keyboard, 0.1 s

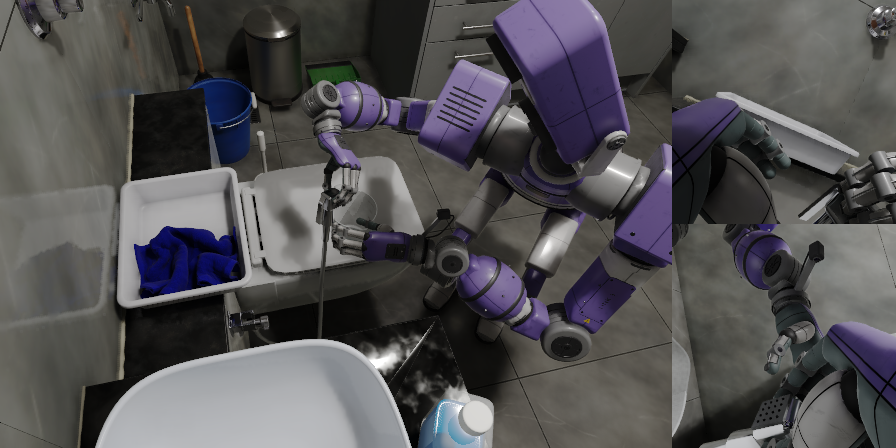R 29 805 650, -25 73 -63, 74 -28 -61, 30, tips 15 24 124, 20 69 125, 4 69 125, -12 69 122. L 60 803 571, -67 34 66, 74 40 55, 58, tips 15 -10 124, 21 -83 126, 4 -83 125, -12 -84 122. Camera 1466, 3 81 58, 100 -4 0

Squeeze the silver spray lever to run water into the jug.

R> x15 L> a6 f4 w6
